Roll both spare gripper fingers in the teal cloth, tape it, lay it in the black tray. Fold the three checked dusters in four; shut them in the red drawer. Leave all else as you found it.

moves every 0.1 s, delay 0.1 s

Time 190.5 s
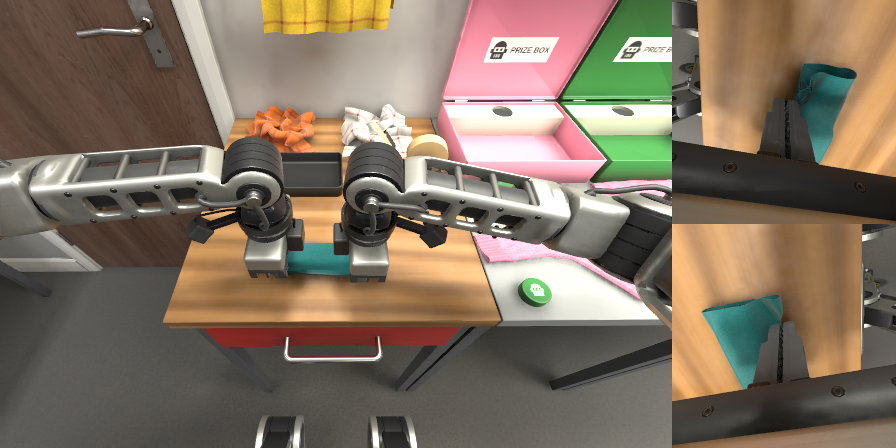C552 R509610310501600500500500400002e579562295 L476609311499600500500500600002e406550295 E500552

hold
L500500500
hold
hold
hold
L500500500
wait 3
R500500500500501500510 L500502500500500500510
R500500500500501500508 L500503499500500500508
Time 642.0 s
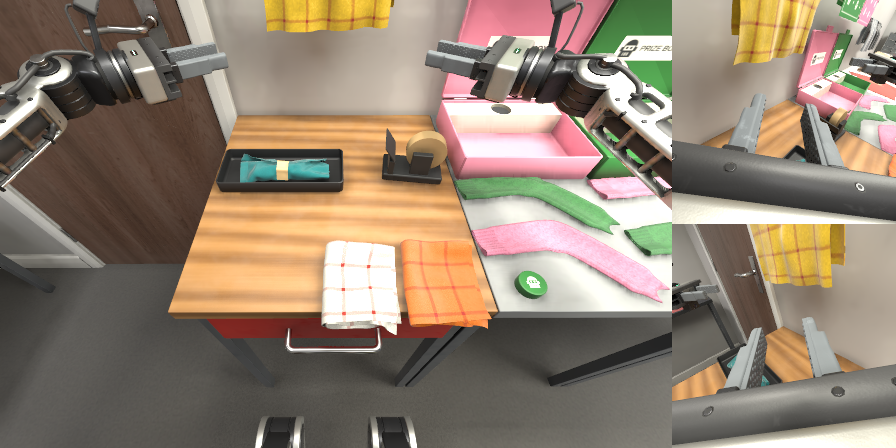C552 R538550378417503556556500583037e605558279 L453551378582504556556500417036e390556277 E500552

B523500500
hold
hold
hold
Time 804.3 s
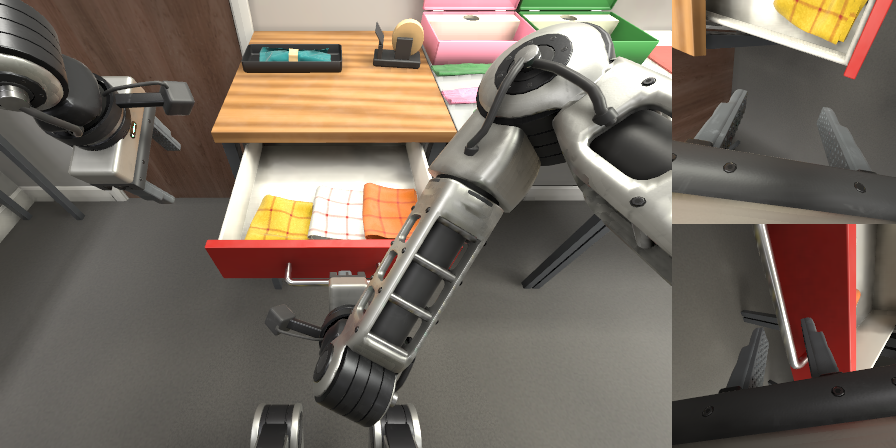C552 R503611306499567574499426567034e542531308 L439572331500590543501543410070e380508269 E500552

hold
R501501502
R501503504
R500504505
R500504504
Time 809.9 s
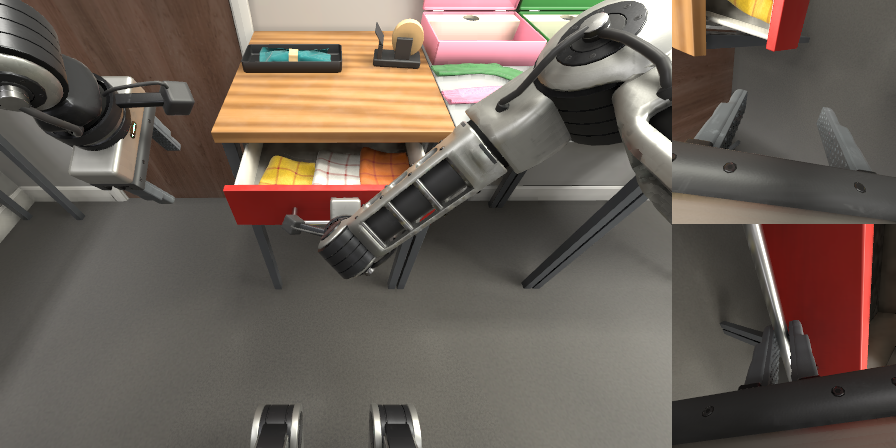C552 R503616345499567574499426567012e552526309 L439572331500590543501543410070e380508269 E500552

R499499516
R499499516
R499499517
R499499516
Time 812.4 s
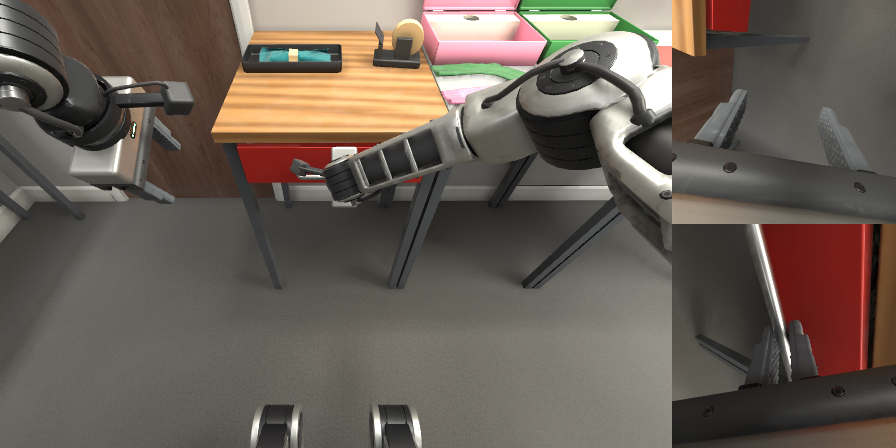C552 R502616377499567574499426567012e551533309 L439572331500590543501543410070e380508269 E500552

R499499503e503507500
R499499503e503507500
R499499503e502506500
R499499504
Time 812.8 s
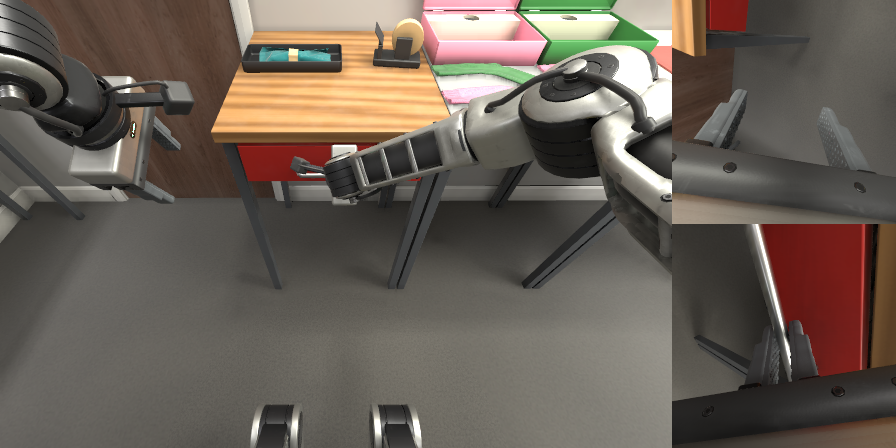C552 R502616378499567574499426567012e553535308 L439572331500591543501543409070e380508269 E500552

R499499504
R499499504
R499499503
R499499505
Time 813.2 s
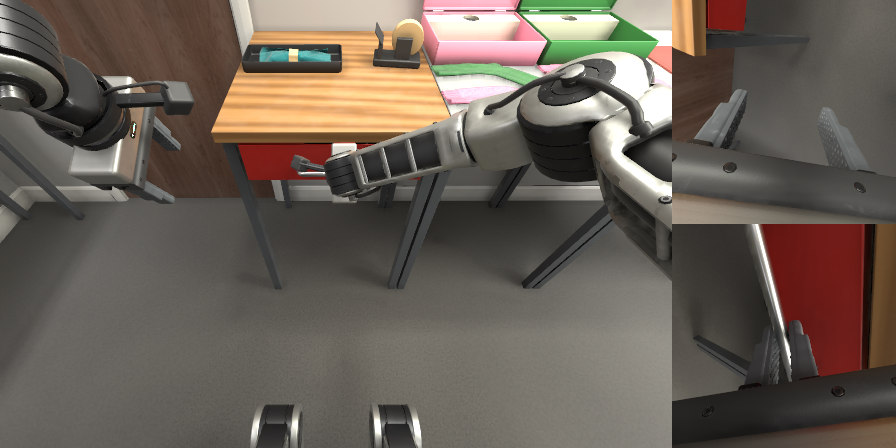C552 R502616379499567574499426567012e553536308 L439572331500590543501543410070e380508269 E500552

hold
R500500500500500500500
hold
hold
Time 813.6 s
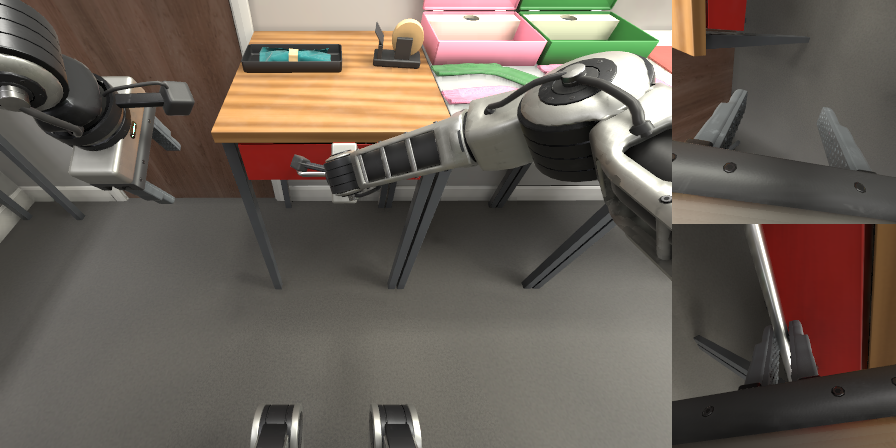C552 R503616379499567574499426567012e553536308 L439572331500591542501542409070e380508269 E500552

hold
hold
hold
R499499501501500500522
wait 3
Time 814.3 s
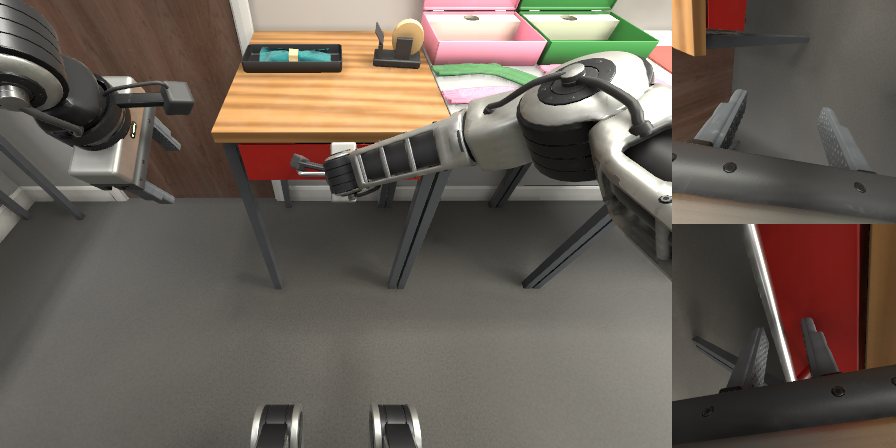C552 R502615379499567574499426567034e553536308 L439572331500590543501543410070e380508269 E500552

hold
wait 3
R500495493
R501490487
R501487485
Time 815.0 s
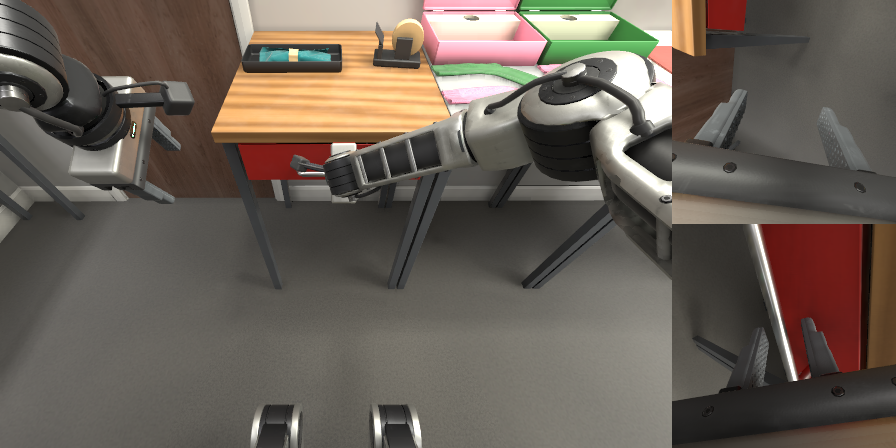C552 R502615378499567574499426567034e553535308 L439572331500591543501543409070e380508269 E500552

R501488486
R500487486
R501488487
R500493492
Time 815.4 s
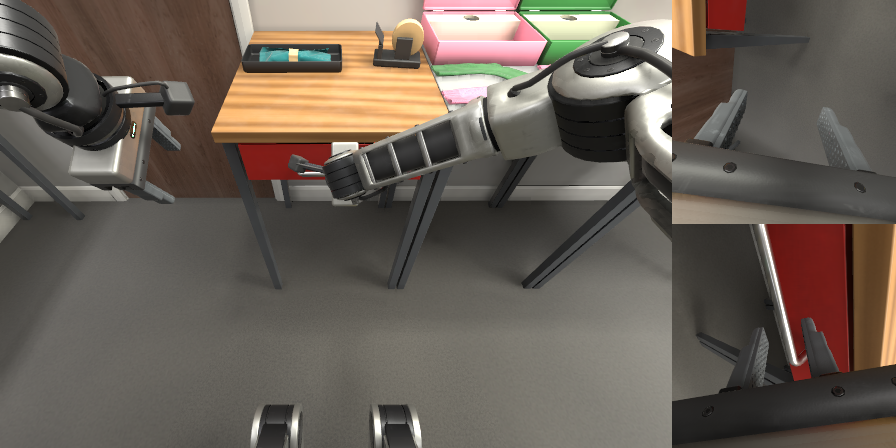C552 R503609371499567574499426567034e558529309 L439572331500590543501543410070e380508269 E500552

hold
R500500500
hold
R502498498499500500536
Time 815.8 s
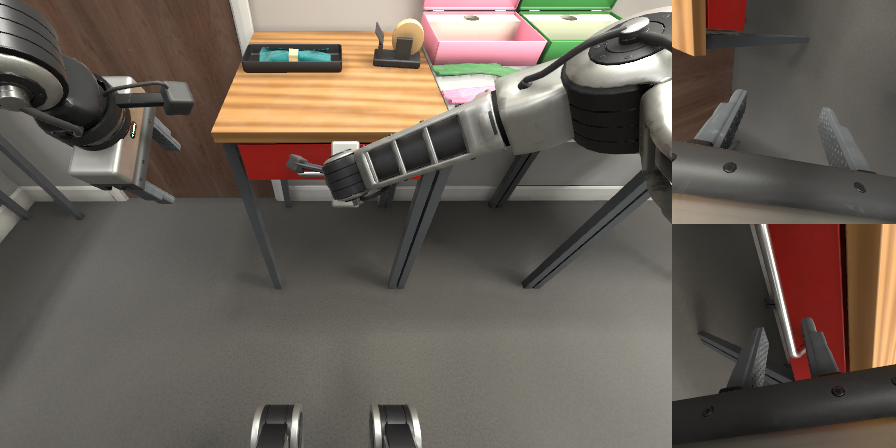C552 R503608370499567574499426567034e558529309 L439572331500590543501543410070e380508269 E500552

R512490490497501500500
R523480482495501500500
R528476477494500500500e531471494
R529476476494500499500e532470491
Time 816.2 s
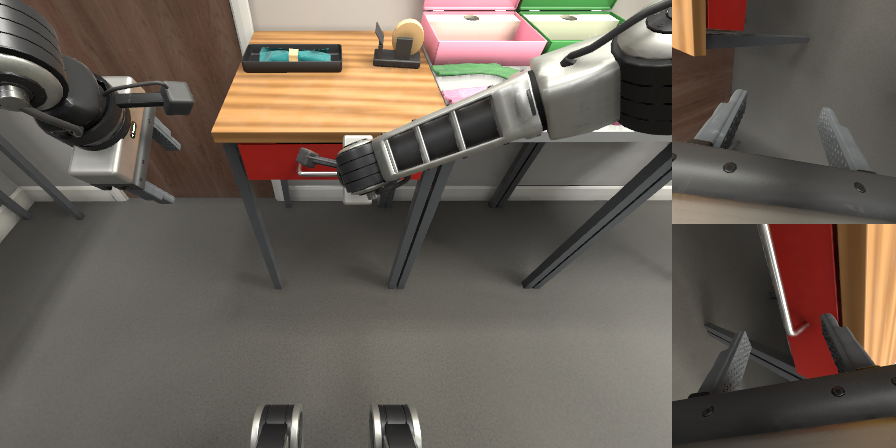C552 R509602364499570571500429570070e564523308 L439572331500590543501543410070e380508269 E500552

R530477476493500499500e532472488
R530477477493500500500e533474485
R532479478493500500500e538483482
R533481479493500500500e543491479
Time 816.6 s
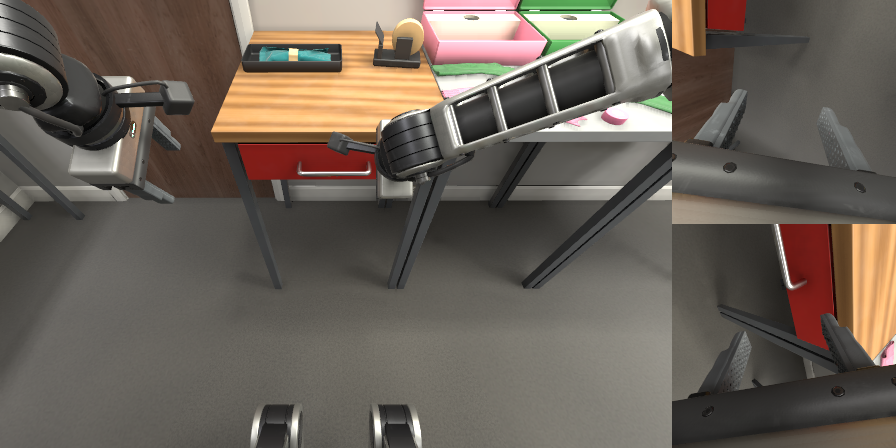C552 R522591354499577564499436577070e579511303 L439572331500591543501543409070e380508269 E500552

R534482479493500500500
R535481479493500499500
R535482479492500499500e536492471
R535482480492501500500e537500469
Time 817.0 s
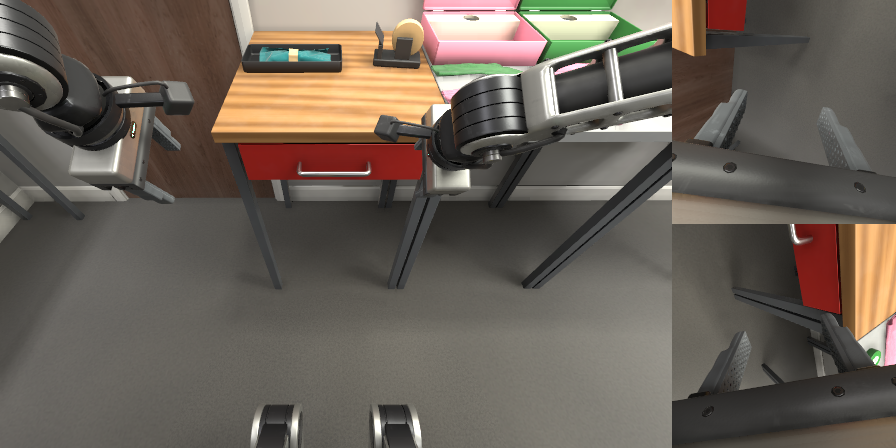C552 R537583345500583556499444583070e596506293 L439572331500590543501543410070e380508269 E500552

R535482480493501500500
R535482480493500500500
R535482480492500499500
R533483481493500499500
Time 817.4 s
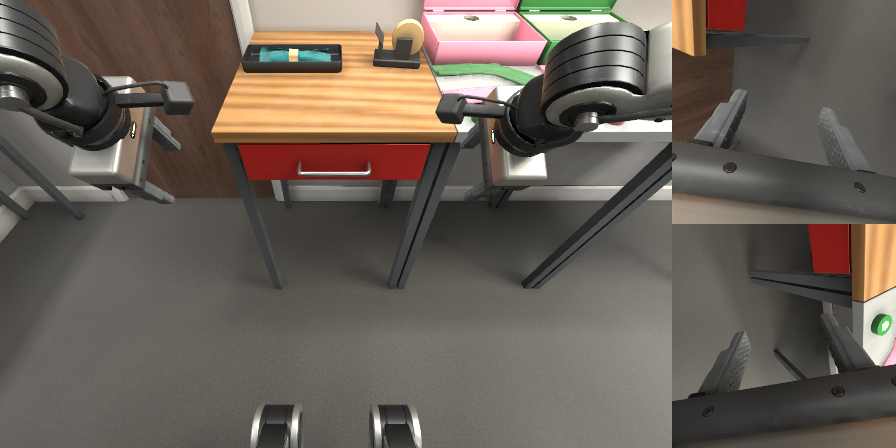C552 R552575336499588547500453588070e611506278 L439572331500590543501543410070e380508269 E500552

R521490488496500500500
R507497496498500500500
R501500500
hold
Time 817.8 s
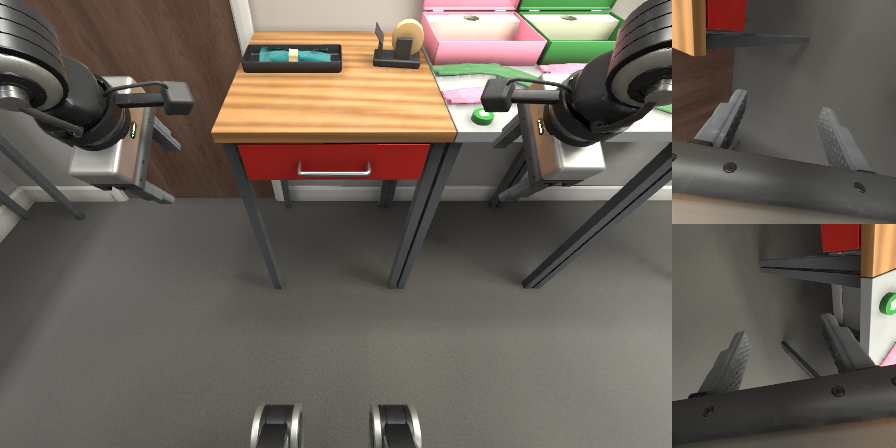C552 R559572332499591542499458591070e618507269 L439572331500591543501543409070e380508269 E500552

hold
hold
hold
hold
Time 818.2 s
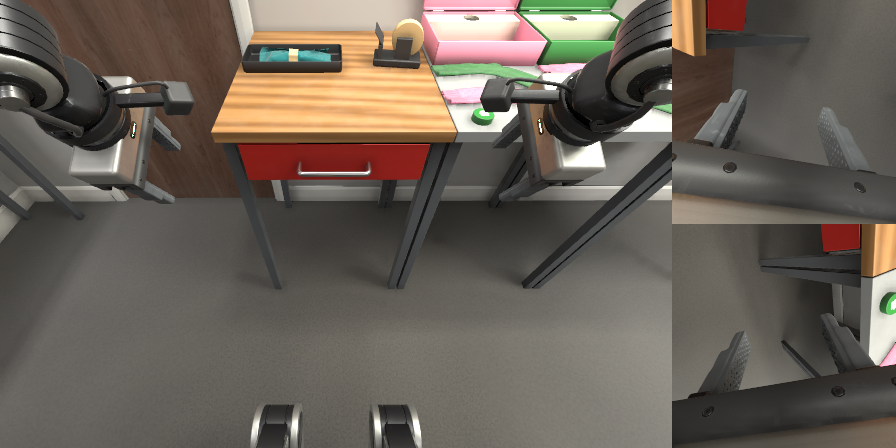C552 R559572332500591542499458591070e618507269 L439572331500590543501543410070e380508269 E500552

hold
hold
hold
hold
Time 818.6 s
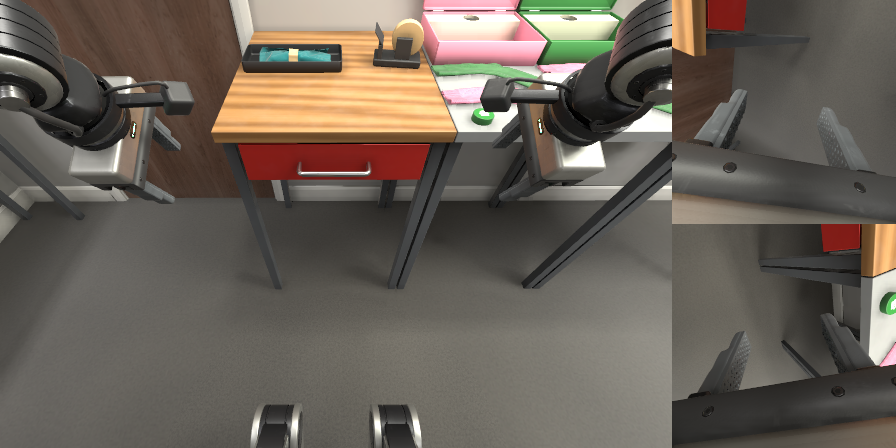C552 R559572332500591542499458591070e618507269 L439572331500590543501543410070e380508269 E500552

done
